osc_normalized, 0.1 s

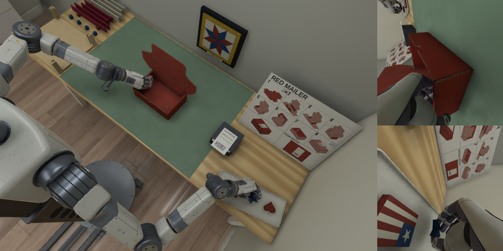R 444 -715 847, -9 -70 -70, 97 -21 9, 17, tips 14 31 124, 21 66 126, 4 59 124, -12 57 122, -27 59 110. L 610 39 856, 79 7 -61, 3 99 15, 30, tips 15 -24 124, 21 -69 126, 4 -69 125, -12 -70 122, -27 -72 109. Base. Camera 178 -510 1837, 34 20 -92, 60 -80 5

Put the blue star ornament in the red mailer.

[-0.002, -0.001, 0.012, 0.000, 0.000, 0.000, 0.94, 0.000, 0.000, 0.000, 0.000, 0.000, 0.000, 0.000, 0.000, 0.000, 0.000, 0.000, 0.000, 0.000, 0.000, 0.000, -0.061, 0.022, 0.093, -0.039, 0.057, 0.011, 0.38, 0.000, 0.000, 0.000, 0.000, 0.000, 0.000, 0.000, 0.000, 0.000, 0.000, 0.000, 0.000, 0.000, 0.000, 0.000, 0.000, 0.000, 0.000]
